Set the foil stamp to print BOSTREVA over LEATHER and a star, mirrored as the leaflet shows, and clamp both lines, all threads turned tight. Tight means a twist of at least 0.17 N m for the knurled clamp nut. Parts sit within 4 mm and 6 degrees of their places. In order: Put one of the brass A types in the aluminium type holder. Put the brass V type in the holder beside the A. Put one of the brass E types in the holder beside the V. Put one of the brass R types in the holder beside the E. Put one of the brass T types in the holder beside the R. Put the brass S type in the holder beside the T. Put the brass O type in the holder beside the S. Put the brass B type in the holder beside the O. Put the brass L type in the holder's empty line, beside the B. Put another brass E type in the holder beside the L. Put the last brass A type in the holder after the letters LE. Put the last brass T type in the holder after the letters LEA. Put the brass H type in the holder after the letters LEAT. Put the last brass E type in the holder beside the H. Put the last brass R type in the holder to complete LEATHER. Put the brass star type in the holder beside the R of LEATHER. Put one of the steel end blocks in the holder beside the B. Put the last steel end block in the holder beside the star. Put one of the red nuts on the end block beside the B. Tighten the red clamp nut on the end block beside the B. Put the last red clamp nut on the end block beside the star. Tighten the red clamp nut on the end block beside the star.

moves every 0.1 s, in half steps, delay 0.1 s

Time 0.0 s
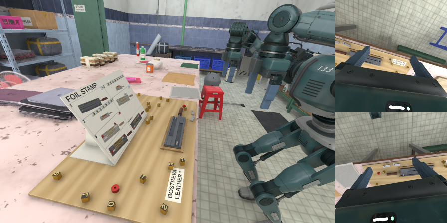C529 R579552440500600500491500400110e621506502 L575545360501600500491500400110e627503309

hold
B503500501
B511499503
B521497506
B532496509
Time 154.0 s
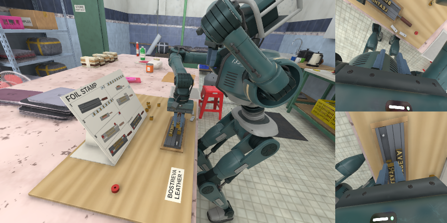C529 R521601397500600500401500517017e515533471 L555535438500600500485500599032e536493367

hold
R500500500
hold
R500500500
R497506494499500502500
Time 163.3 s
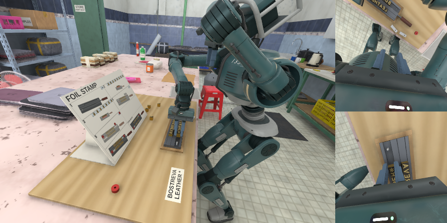C529 R520610390497599484402500518017e515539472 L555535438500600500485500599032e536493367

R501512503
R502506505
hold
R499504502
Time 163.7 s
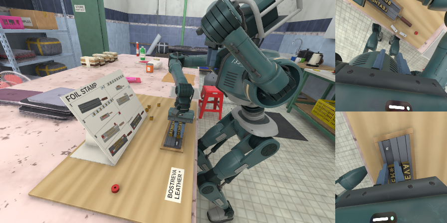C529 R520611391497599484402500517017e515540473 L555535438500600500485500599032e536493367

hold
hold
R499504502500500500510
R499504502500500500508
hold
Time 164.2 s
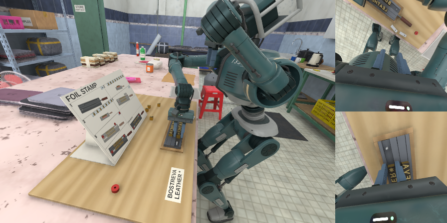C529 R520611391497599484402500517025e515540473 L555535438500600500485500599032e536494367

hold
R500490500
R500476500
R497462514
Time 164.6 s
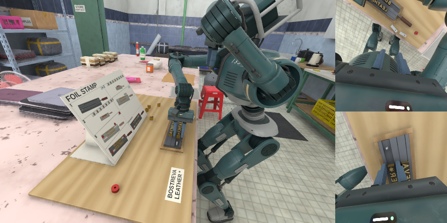C529 R520608391497599484402500517025e515539473 L555535438500600500485500599032e536493367

R490448542
R480450576500500500507
R472464602
R466478616501502498500
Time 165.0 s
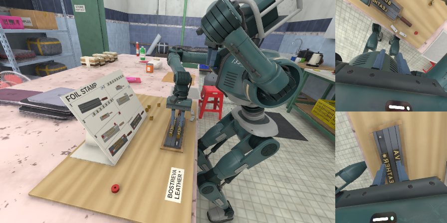C529 R516599406497599484402500518032e513533489 L555535438500600500485500599032e536493367

R465486623501504498500
R466492625504514498500 L499508502500506500500
R468496625505526496500 L497522501500520500500
R467496624504540493500e535488605 L495546502500542500500
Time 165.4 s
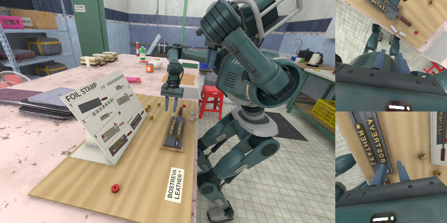C529 R509597433497599485404502528032e516531515 L554538438500600500492500600032e535495367

R466496625505552491500 L488574505500568500500
R466496628508558491500 L485596506499588502500
R467496626509558492500 L484608507499600502500
R466496625508558493500 L483612506500606500500
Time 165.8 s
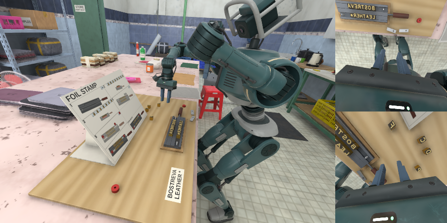C529 R500595463498600491427505569032e526530536 L551560440500600500560500580032e526512370

R466496625506560494500 L483612506500608500500
R467496626507560495500e555498561 L483614506501608503500
R468494625507558495500e552494550 L484614507501606503500
R468494617507556495500 L484610505500604500500
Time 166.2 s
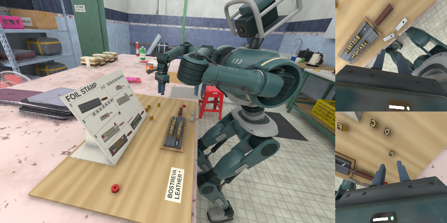C529 R494594487499600496460504591032e538530550 L548582441500600500598500522032e521532371

R470496610506552497500 L485602506500598500500
R477496588507542499500 L486582504502578501500
R485498558504528500500 L492554502502554501500
R492498530503514499500 L496528500500530500500
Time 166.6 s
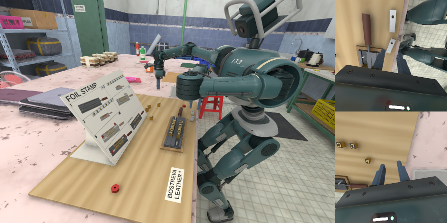C529 R489594506500600499490501600032e545531555 L545600442500600500593500464032e521542371

R498500512 L497512501
R499500502
hold
hold
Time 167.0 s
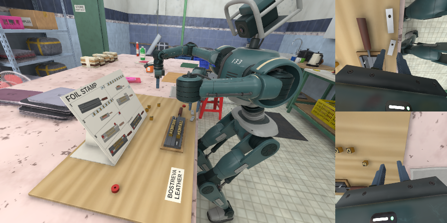C529 R489594508500600500492500600032e546531556 L545602442501600500591499459032e521543371

L503520499501500503500
L504544498
L504554498
L501550498
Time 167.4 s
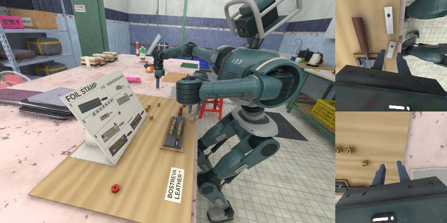C529 R489594508500600500492500600032e546531556 L545609442500600500591500459032e522547371

L501534498
L500518500
hold
hold
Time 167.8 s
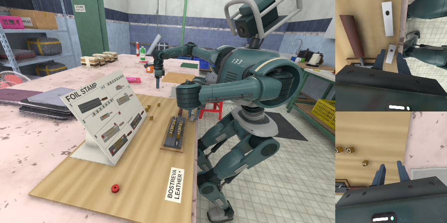C529 R489594508500600500492500600032e546531556 L545614442499600500591501459032e522550371

L500498500500502500477
hold
L500500500
hold
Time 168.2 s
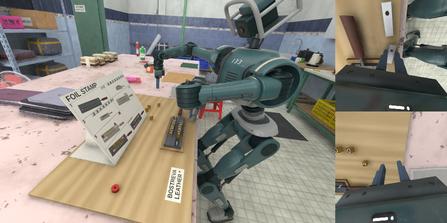C529 R489594508500600500492500600032e546531556 L545614442499600500591501459017e522550371

hold
hold
L500488500
L498470499
L489446496500498500500
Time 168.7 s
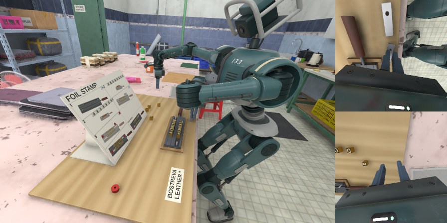C529 R489594508500600500492500600032e546531556 L545611442499600500591501459008e522548371

L487448495
L493472496
hold
hold
